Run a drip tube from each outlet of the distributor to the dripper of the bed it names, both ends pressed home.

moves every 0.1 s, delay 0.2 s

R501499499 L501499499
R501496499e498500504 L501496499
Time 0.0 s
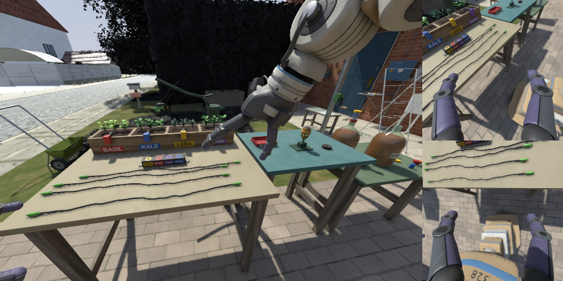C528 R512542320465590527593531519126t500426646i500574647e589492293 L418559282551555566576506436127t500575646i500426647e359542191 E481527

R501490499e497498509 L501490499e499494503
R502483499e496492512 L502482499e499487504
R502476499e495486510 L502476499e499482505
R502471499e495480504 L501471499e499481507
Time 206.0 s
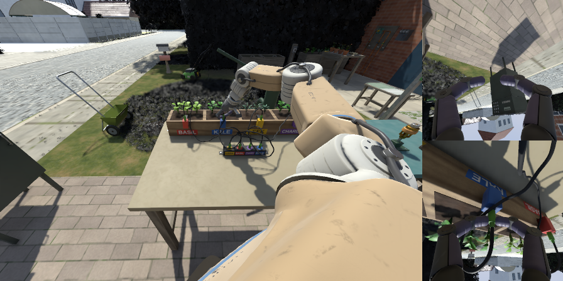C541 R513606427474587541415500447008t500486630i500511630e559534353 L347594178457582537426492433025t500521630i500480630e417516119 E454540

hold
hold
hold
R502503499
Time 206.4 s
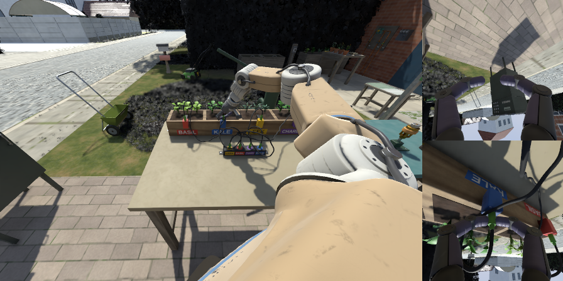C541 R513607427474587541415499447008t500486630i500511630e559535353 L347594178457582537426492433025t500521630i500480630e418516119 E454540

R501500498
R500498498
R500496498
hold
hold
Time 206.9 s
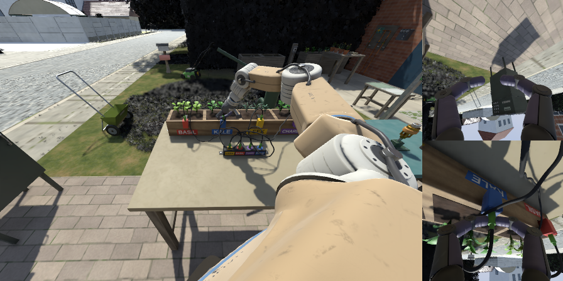C541 R513607426474588540415500447008t500486630i500511631e559534352 L347594177457582537426491433025t500521630i500480630e418516118 E454540

Rt500524481i500465468
R500497498t500516488i500475480
Rt500499497i500498494
R500497498t500485500i500517499
R503492495t500481502i500522500
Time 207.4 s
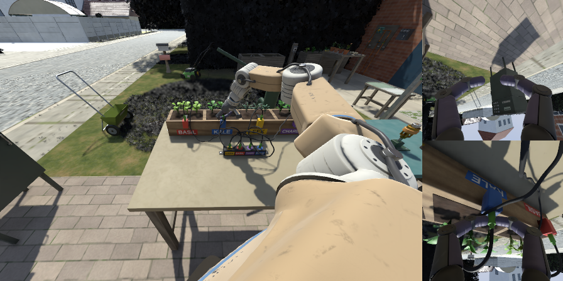C541 R513606426474588541415499447008t500486630i500510630e559534352 L347594177457582537426491433025t500521630i500480630e418516118 E454540

R506484491t500481503i500522502
R509471485t500487501i500510501
R510459480t500497500i500502500
R510448475t500503499
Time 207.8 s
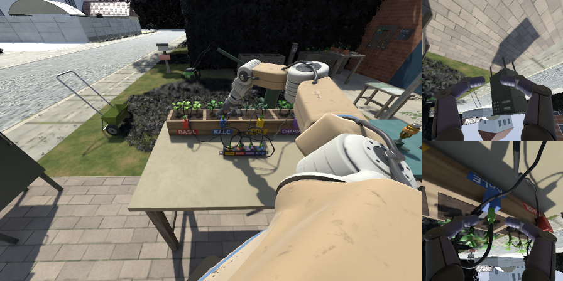C541 R515600423474588541415500447050t500465632i500532630e564532350 L347594177457582537426491433025t500521630i500480630e418516118 E454540

R509447473t500505498
R509451468t500504499
R510461462e520488488
R510488460e525498487
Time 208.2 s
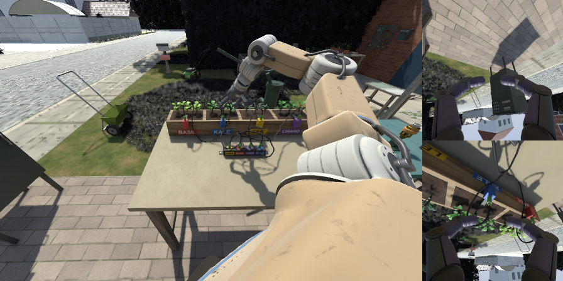C541 R518579412474587541415500447046t500468630i500531630e573527346 L347594178457582537426492433025t500521630i500480630e418516118 E454540

R508514461499500500500e525511489
R507532468
R505537479
R503531488
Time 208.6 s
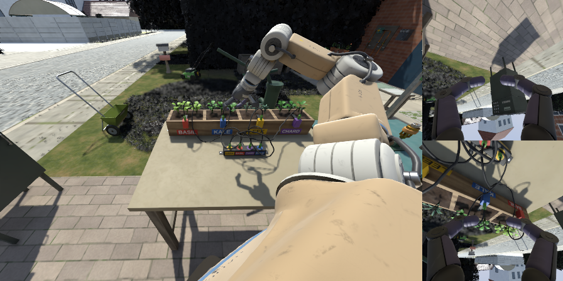C541 R521581398474587542415500447045t500469630i500531630e583530342 L347594178457582537426492433025t500521630i500480630e417516119 E454540

R502518494
R501507496
R501501498
hold
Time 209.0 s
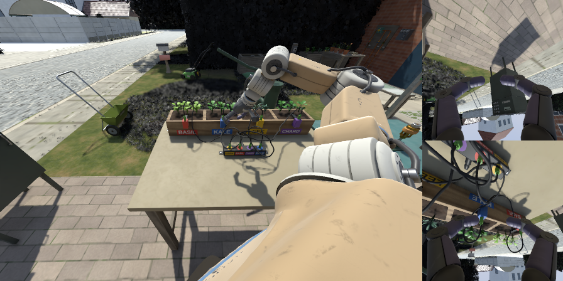C541 R522591394474588541415500447045t500469630i500531630e586535341 L347594178457582537426491433025t500521630i500480630e417516118 E454540

hold
hold
hold
hold
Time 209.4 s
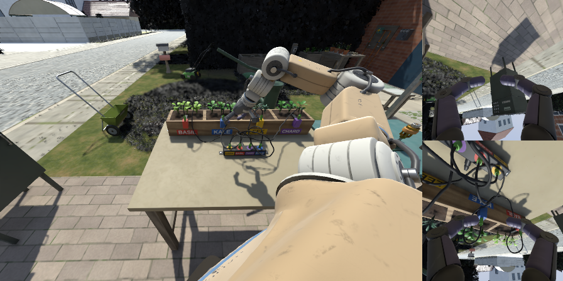C541 R522591394474588541415499447045t500469630i500531630e586535341 L347594178457582537426491433025t500521630i500480630e417516118 E454540

hold
hold
hold
hold
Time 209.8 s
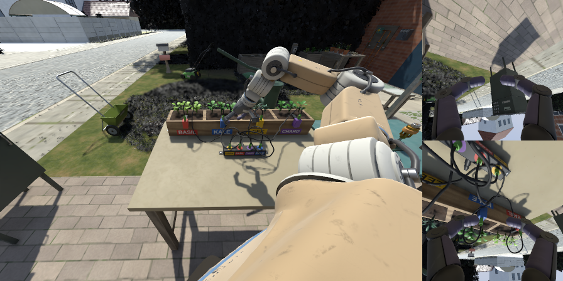C541 R522591394474588541415499447045t500469630i500531630e586535341 L347594178457582537426491433025t500521630i500480630e417516118 E454540

done
